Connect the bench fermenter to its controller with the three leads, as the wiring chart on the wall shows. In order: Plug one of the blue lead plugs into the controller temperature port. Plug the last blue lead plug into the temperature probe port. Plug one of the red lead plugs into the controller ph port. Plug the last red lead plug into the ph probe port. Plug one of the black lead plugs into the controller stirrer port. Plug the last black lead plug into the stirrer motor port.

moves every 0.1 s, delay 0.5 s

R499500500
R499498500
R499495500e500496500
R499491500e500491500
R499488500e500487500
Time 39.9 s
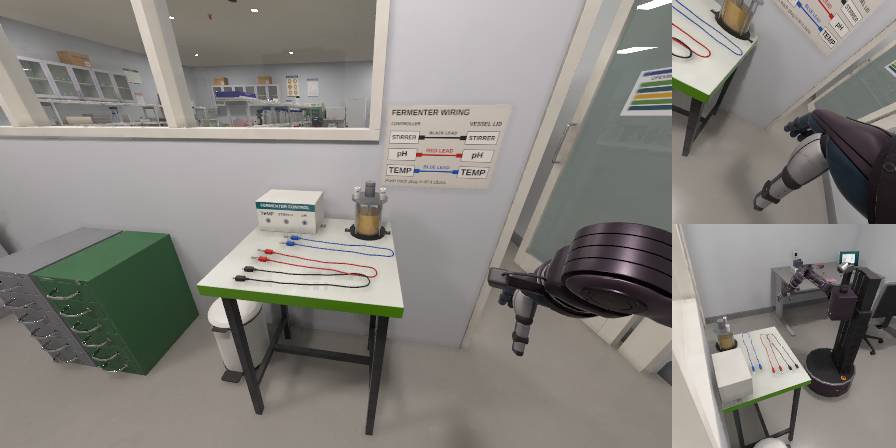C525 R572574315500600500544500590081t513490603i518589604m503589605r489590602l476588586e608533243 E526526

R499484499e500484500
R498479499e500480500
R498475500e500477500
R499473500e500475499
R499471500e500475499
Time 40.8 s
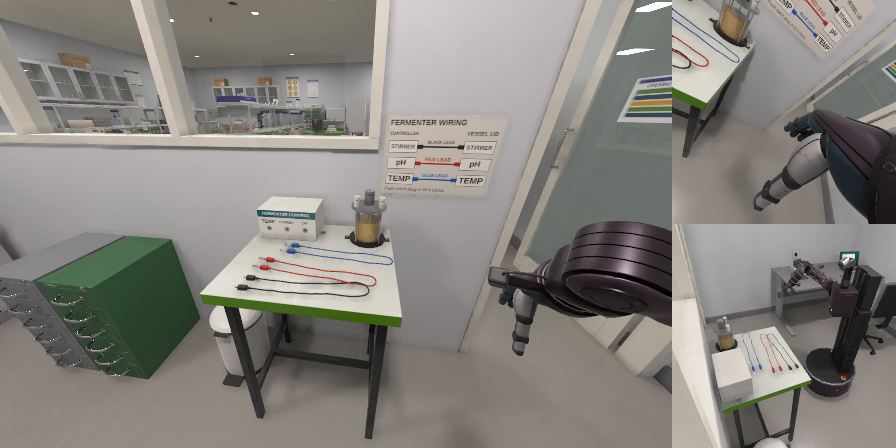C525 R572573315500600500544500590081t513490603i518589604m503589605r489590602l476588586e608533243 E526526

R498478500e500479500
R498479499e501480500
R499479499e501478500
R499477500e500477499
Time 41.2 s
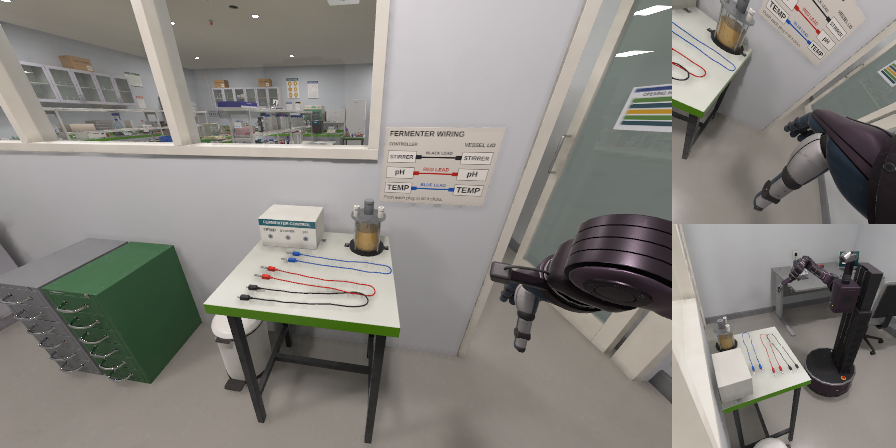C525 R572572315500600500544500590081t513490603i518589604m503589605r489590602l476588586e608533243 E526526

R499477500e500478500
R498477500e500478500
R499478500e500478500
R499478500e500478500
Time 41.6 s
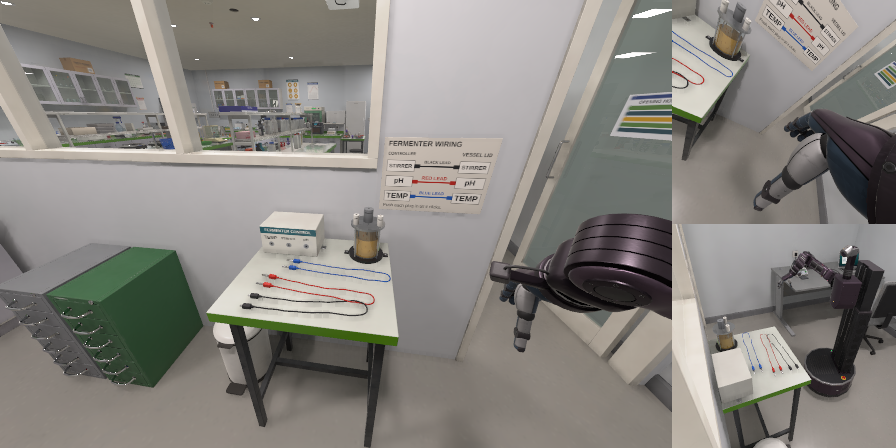C525 R572572315500600500544500590081t513490603i518589604m503589605r489590602l476588586e608533243 E526526

R499478500e500478499
R499478500e500479499
R498479500e500481500
R498480499e501481500
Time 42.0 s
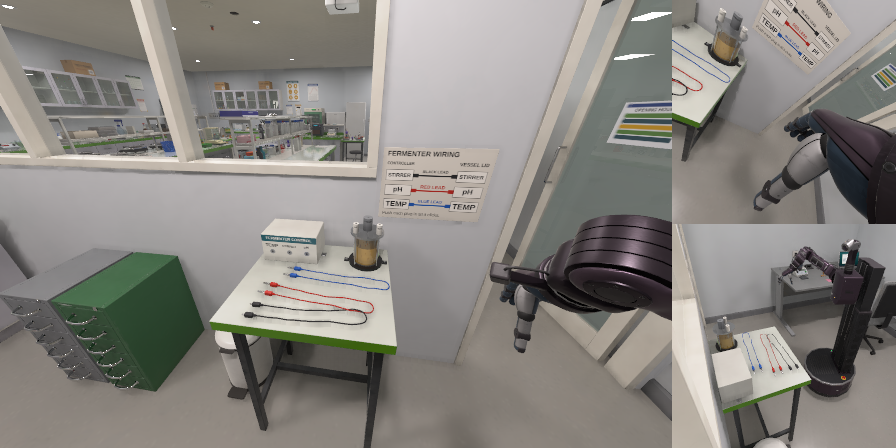C525 R572572315500600500544500590081t513490603i518589604m503589605r489590602l476588586e608533243 E526526

R498479499e501479500
R499476500e500477499
R499478500e500478499
R499480500e500480500
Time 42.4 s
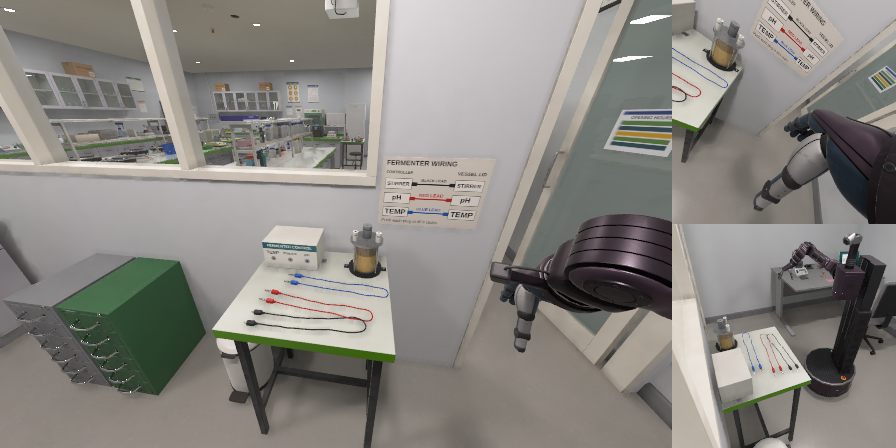C525 R572572315500600500544500590081t513490603i518589604m503589605r489590602l476588586e608532243 E526526

R499479500e501479500
R499477500e500478500
R498477500e500478499
R498479499e500480499
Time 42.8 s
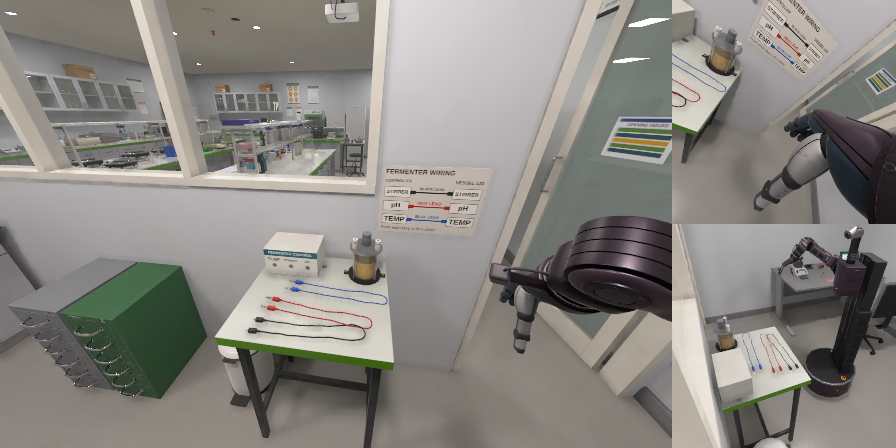C525 R572572315500600500544500590081t513490603i518589604m503589605r489590602l476588586e608533243 E526526

R498479499e500480500
R499481500e501480500
R499483500e501480500
R499487500e501484500
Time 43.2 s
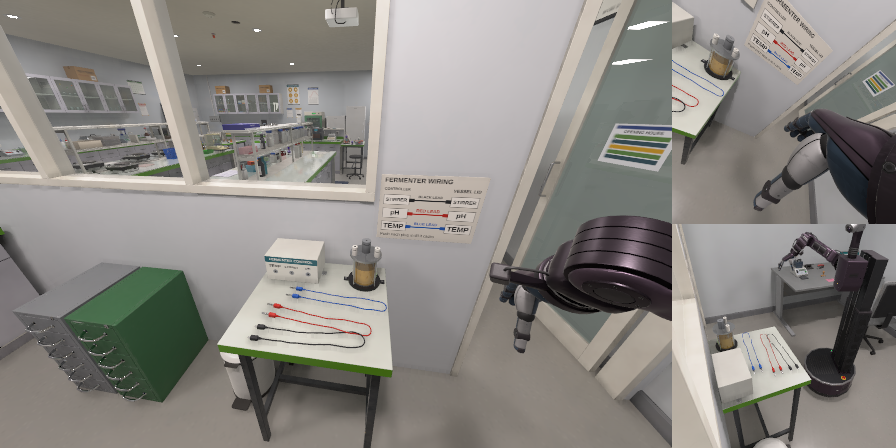C525 R572572315500600500544500590081t513490603i518589604m503589605r489590602l476588586e608533243 E526526

R498491500e501490500
R498495500
hold
hold
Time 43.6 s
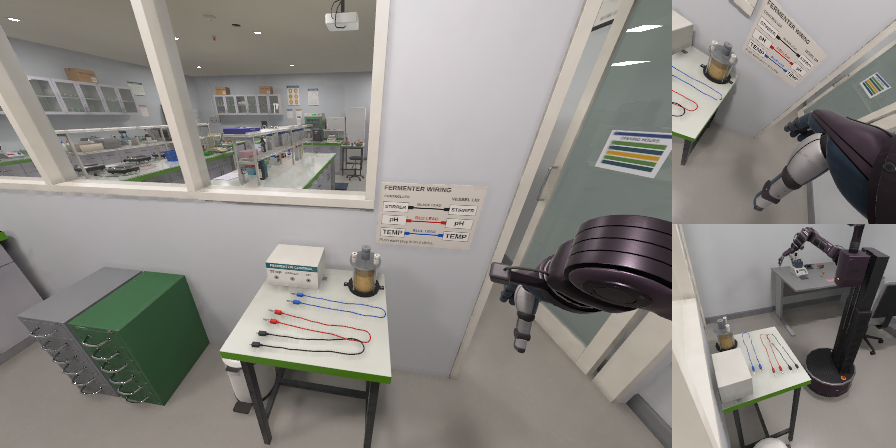C525 R572572315500600500544500590081t513490603i518589604m503589605r489590602l476588586e608533243 E526526

hold
hold
B502502503
B507507510
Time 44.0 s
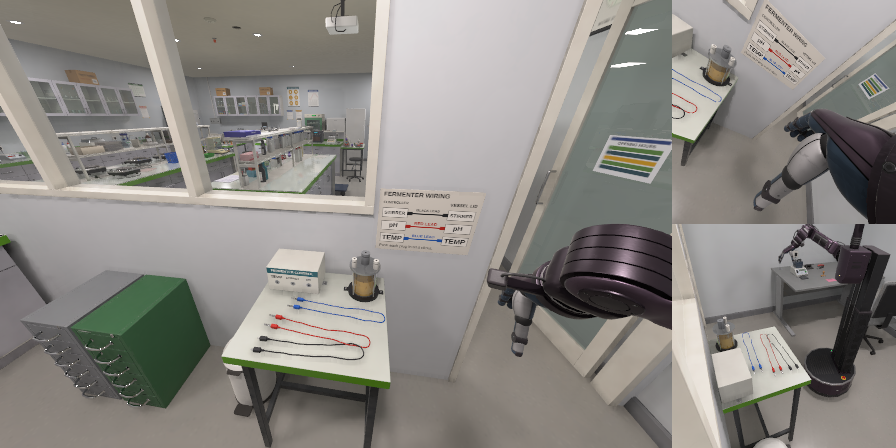C525 R572574315500600500544500590081t513490603i518589604m503589605r489590602l476588586e608534243 E526526

B514514519
B522521529
R498501505 B528528538
B533534546
B538540553
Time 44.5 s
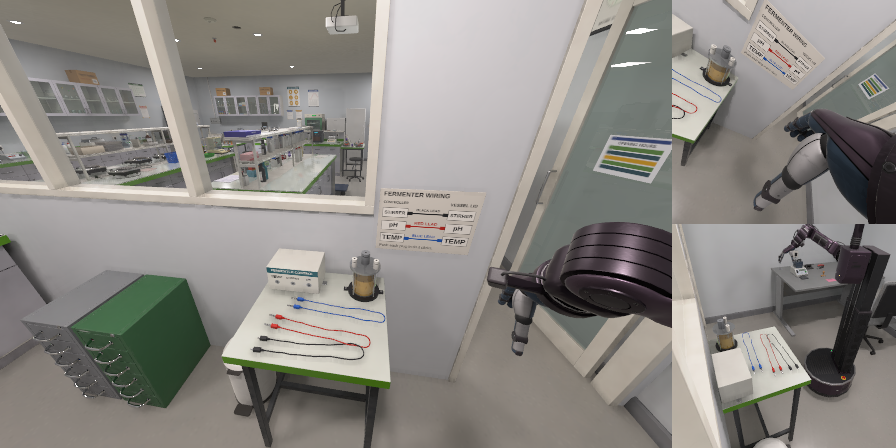C525 R572574315500600500544500590081t513490603i518589604m503589605r489590602l476588586e608533244 E526526

B542545559
B544547563
B547550567
B548552568
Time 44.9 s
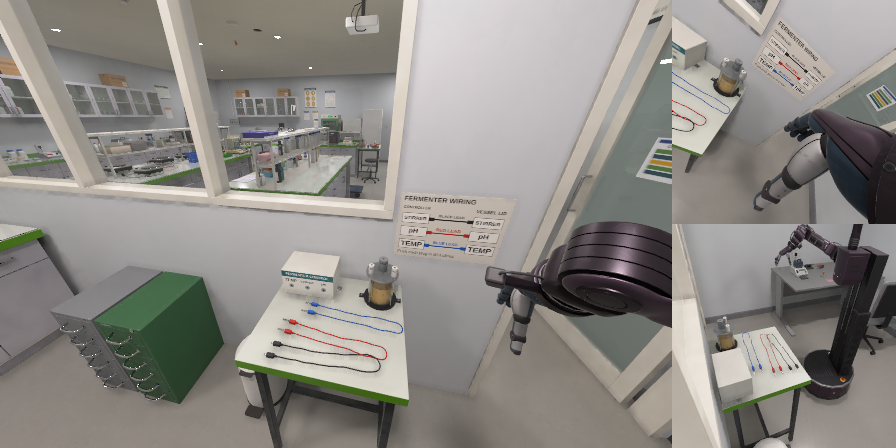C525 R572574316500600500544500590081t513490603i518589604m503589605r489590602l476588586e607533244 E526526

B549553569
B548552569
B547550567
B545548564
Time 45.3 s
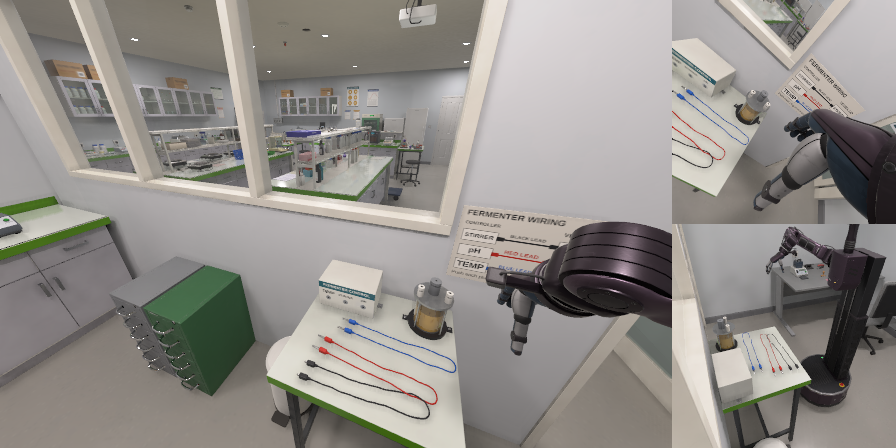C525 R572574315500600500544500590081t513490603i518589604m503589605r489590602l476588586e607533244 E526526

B542544559
B538540553
B534535547
B528529539
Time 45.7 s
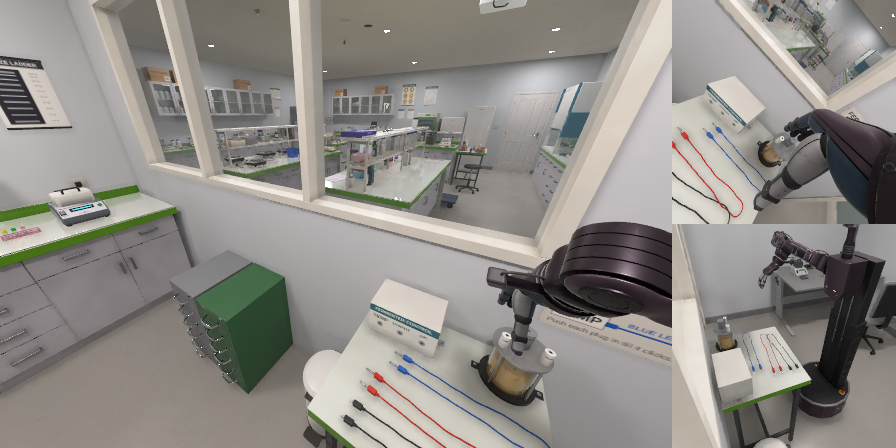C525 R572574315500600500544500590081t513490603i518589604m503589605r489590602l476588586e607533243 E526526

B521522530
B515515521
B508508511
hold
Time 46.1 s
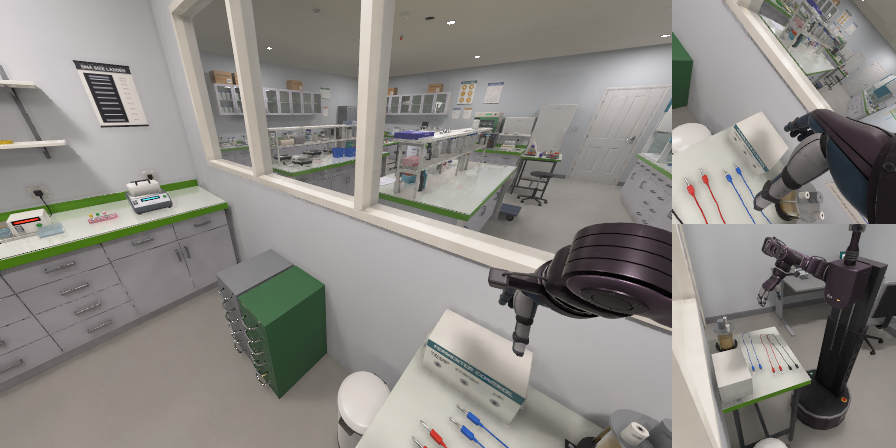C525 R572574315500600500544500590081t513490603i518589604m503589605r489590602l476588586e608533242 E526526

hold
hold
hold
hold
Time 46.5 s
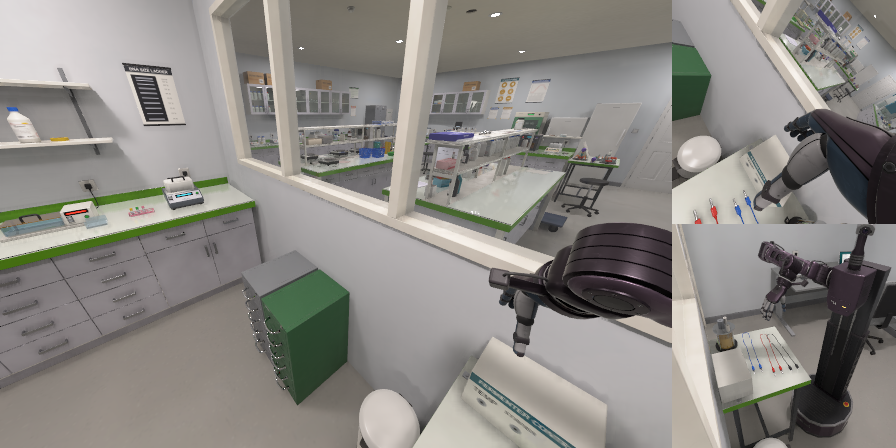C525 R572574314500600500544500590081t513490603i518589604m503589605r489590602l476588586e608533241 E526526

hold
hold
hold
E498501
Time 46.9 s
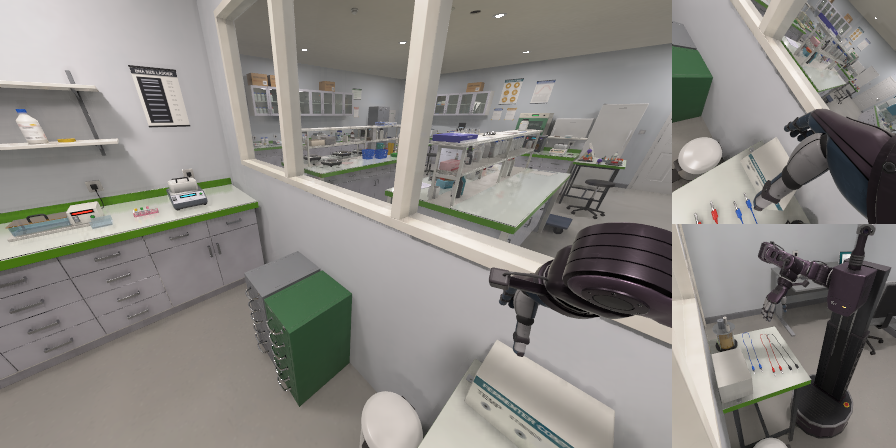C525 R572574315500600500544500590081t513490603i518589604m503589605r489590602l476588586e608533243 E526526

E485505
E459513
E426524
E394535
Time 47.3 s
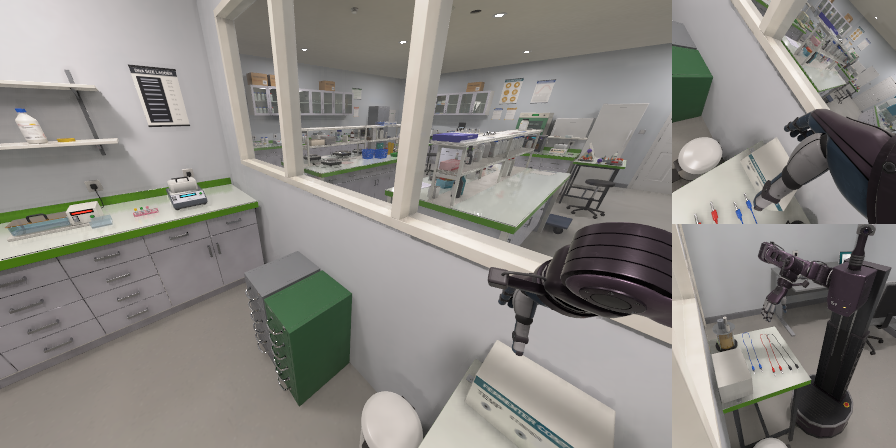C525 R572574315500600500544500590081t513490603i518589604m503589605r489590602l476588586e608533243 E526526

E368545
E351550
E344552
E349550
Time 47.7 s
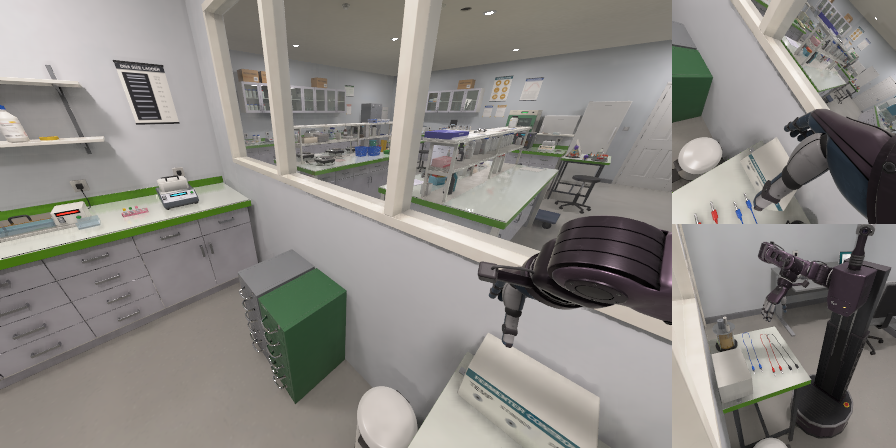C526 R567573319500600500539500592081t513490603i518589604m503589605r489590602l476588586e607533249 E523527

E365545
E390537
E424526
hold
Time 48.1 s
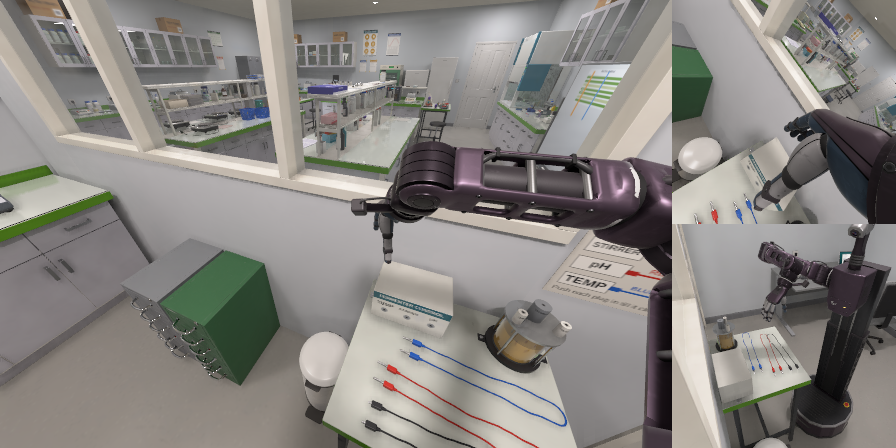C536 R517570340500600500490500600081t513490603i518589604m503589605r489590602l476588586e585529297 E495536

hold
hold
hold
hold
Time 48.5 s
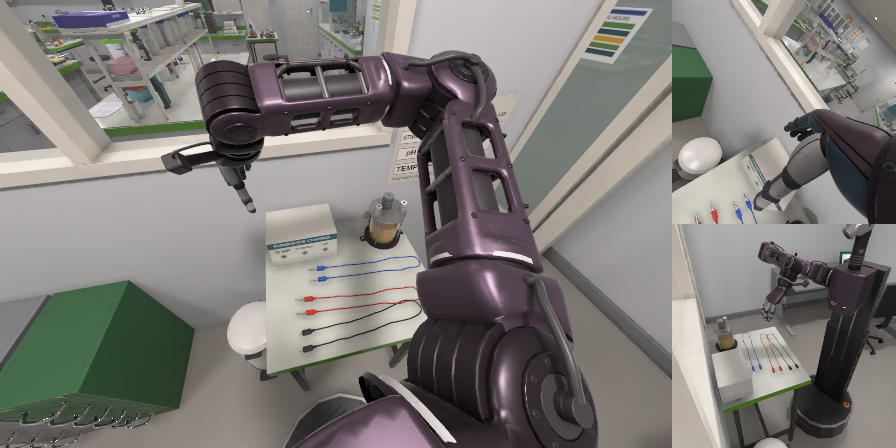C547 R453566331500600500436500577081t513490603i518589604m503589605r489590602l476588586e533526333 E461548

hold
hold
hold
Rr500495501l500499500
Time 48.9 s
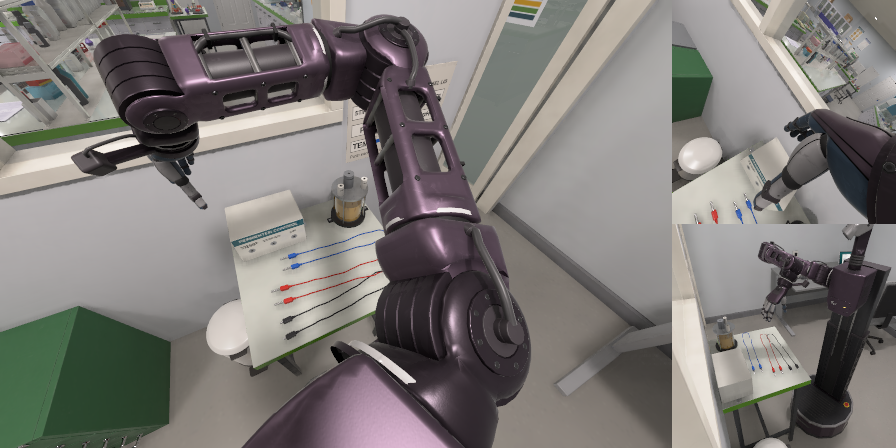C550 R439565323500600500426500567081t513490603i518589604m503589605r489590602l476588586e518525337 E452551

Ri501500500m501500500r500472498l501485506
Ri502500500m502500500r501448478l504459500
Rr502454460l506448478
Rr501476459l504464462
Rr501494478
Rl500500485
Rr500500498l501500496
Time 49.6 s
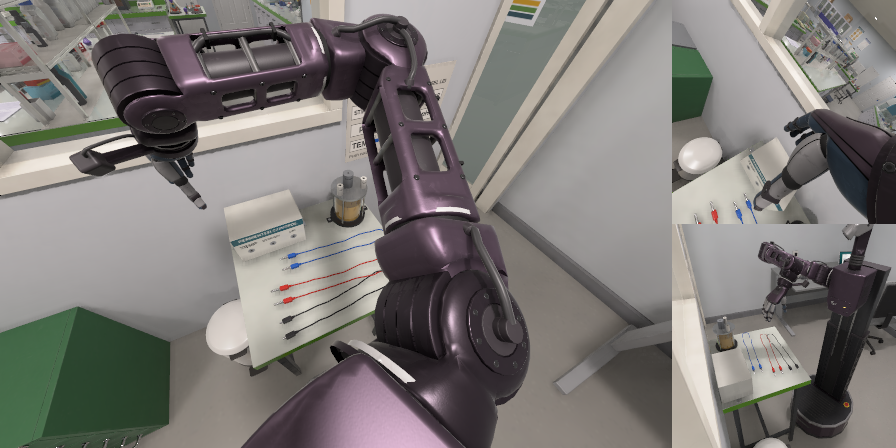C550 R439565323500600500426500567081t513490603i518589604m504589605r490570602l477578590e518525337 E452551

R501505501499501501500r500501496l501500496
R503515508498502503500e512500501
R507529514497504504500r500500498e518501502
R510540518497505504500e519508504
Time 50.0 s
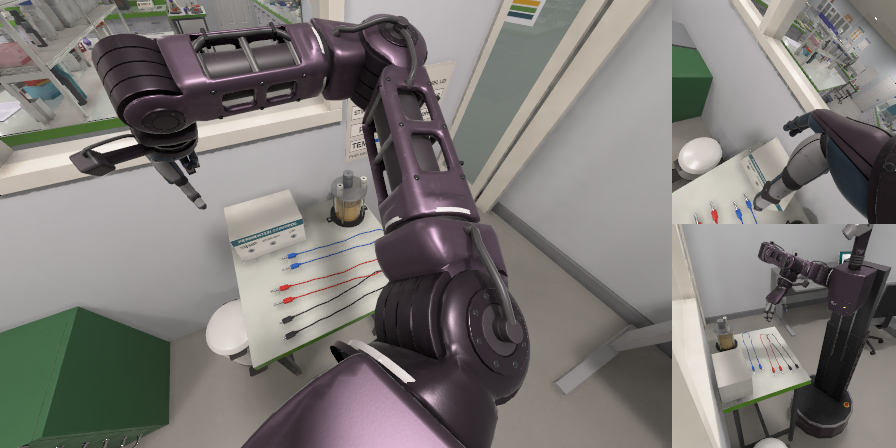C550 R439565323500600500426500567081t513489603i520589604m505589605r492534559l482533555e518525337 E452551

R512549519496507504500e517521507
R512553519496507504500e517530509
R513552517497507504500t500510501i500487501m500489500e516531508
R515551516497507503500t500512501i500485501m500488500e515530506
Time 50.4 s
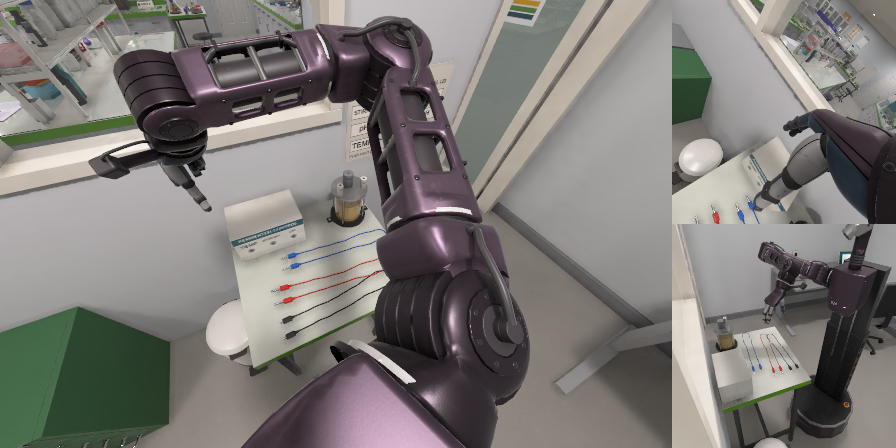C550 R440569326497600498427499569081t513489603i520589604m505589605r492534556l482533550e520525337 E452551

R516551515497507503500t500514501i500487500m500488500e514530504
R517552515497507503500t500512500i500489500m500488500e516529503
R518551514498508503500t500512500i500488500m500488500e513530501
R520552514498508503500t500511500i500495500m500488500e514529501
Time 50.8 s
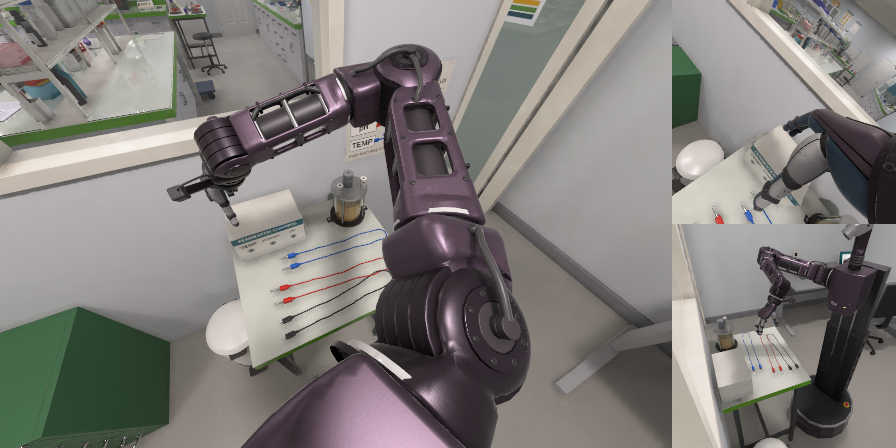C550 R444589333491599493434500575081t513490603i520588604m505589605r492534556l482533550e527532340 E452551

R521551512498508503500t500504500i500495500m500495500
R522551511498508503500t500503500m500496500
R523551509498508502500i500498500
R524551508498509502500t501512498i500494499m500493498r500500498l500500499e507523497
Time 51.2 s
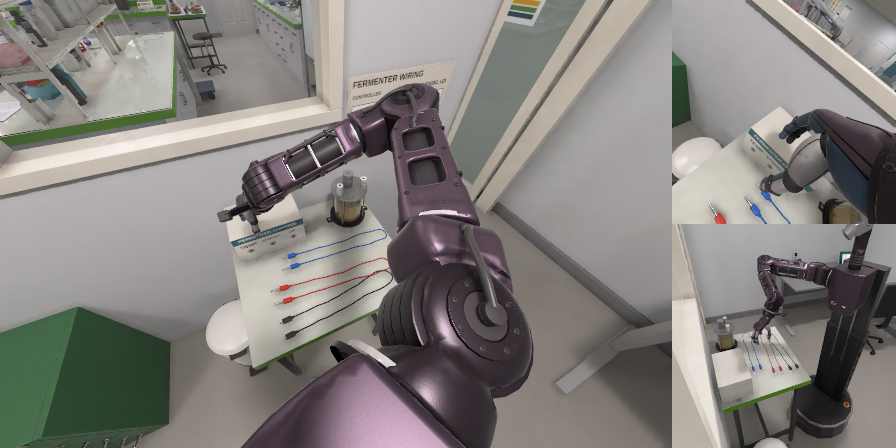C550 R451611340486599489442501581051t513507605i520569605m505572605r492534556l482533550e532544342 E452551

R524550507499509501500t500503499i500498499m500498499r500500499l500500499
R524550504501509501500t500499500i500501500m500501500r500500501l500500501
R520545502502508500500r500500501l500500501
R513534500502506500500
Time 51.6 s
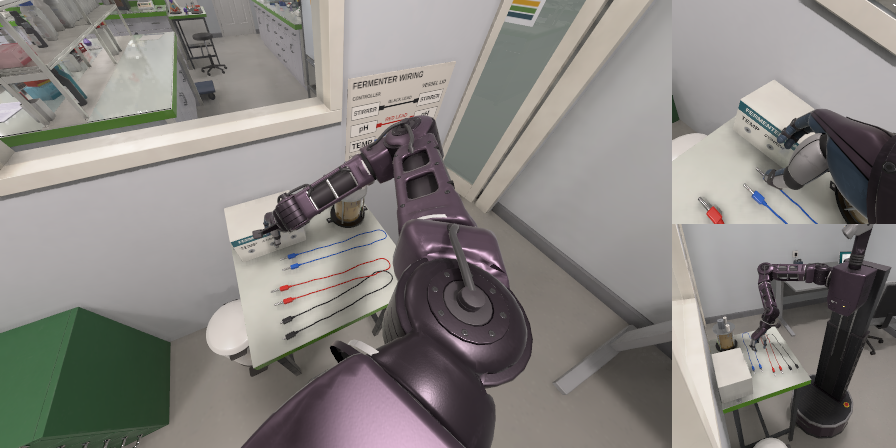C550 R459633345481598488451501587036t513514605i520563606m505563605r492534556l482533550e537557341 E452551

R506521499502504499500
hold
hold
hold
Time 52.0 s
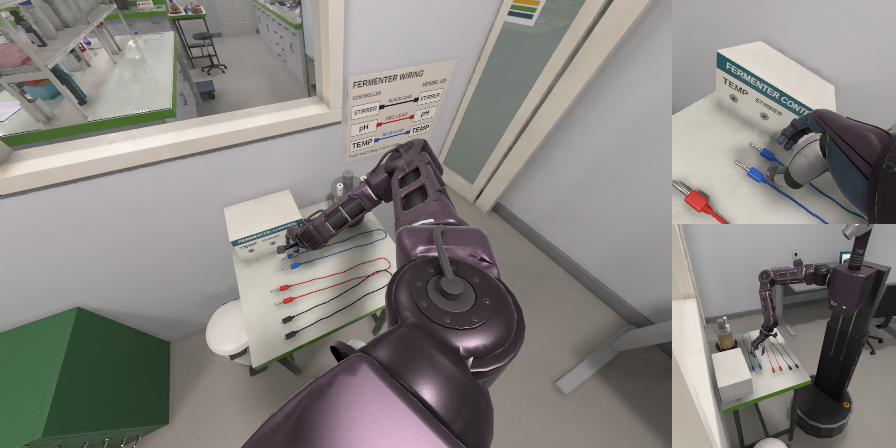C550 R469654348479597490463502593031t513518604i520561605m505561605r492534555l482533550e540567340 E452551

R500500499
R499501499t500504500i500496500m500496500
R494508497i500498500m500499500
R489516495i500497500m500497500e483511499
